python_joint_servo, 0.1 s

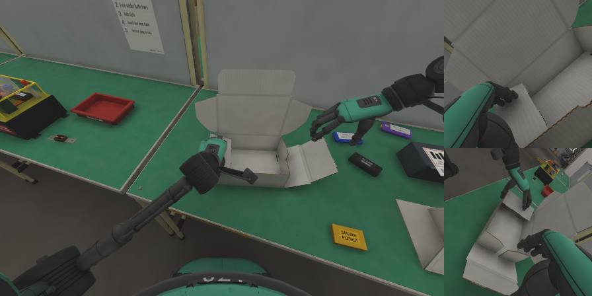R joints 67 80 -64 98 121 -72 -69, 435 -319 177, 1 4 -100, 17 98 4, 90, tips 15 -4 125, 21 100 126, 4 102 125, -13 101 122, -28 100 104. L joints 18 21 -49 124 -11 -79 45, 430 6 77, 24 -3 -97, -95 17 -24, 96, tips 16 9 123, 21 -104 125, 4 -106 125, -13 -107 121, -28 -104 102. Torso joints 279. Base. Head 0 46. Camera 114 -1 528, 63 0 -77, 0 -100 0
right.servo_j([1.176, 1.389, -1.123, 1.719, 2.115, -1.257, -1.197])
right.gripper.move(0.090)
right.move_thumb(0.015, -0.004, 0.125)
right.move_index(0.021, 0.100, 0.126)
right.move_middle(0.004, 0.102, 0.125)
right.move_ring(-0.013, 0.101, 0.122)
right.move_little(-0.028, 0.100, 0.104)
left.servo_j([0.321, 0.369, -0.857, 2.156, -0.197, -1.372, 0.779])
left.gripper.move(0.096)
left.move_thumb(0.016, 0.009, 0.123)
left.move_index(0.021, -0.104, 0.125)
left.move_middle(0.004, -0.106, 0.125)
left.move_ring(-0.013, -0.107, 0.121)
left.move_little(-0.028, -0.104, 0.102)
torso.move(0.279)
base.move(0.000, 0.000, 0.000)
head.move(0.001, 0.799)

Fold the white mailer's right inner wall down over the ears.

right.servo_j([1.158, 1.416, -1.125, 1.718, 2.126, -1.234, -1.201])
right.gripper.move(0.086)
right.move_thumb(0.015, -0.003, 0.124)
right.move_index(0.021, 0.097, 0.125)
right.move_middle(0.004, 0.098, 0.125)
right.move_ring(-0.013, 0.098, 0.122)
right.move_little(-0.028, 0.100, 0.105)
left.servo_j([0.325, 0.361, -0.839, 2.117, -0.152, -1.392, 0.772])
left.gripper.move(0.084)
left.move_thumb(0.015, 0.008, 0.123)
left.move_index(0.021, -0.106, 0.125)
left.move_middle(0.001, -0.095, 0.128)
left.move_ring(-0.013, -0.106, 0.122)
head.move(0.003, 0.799)
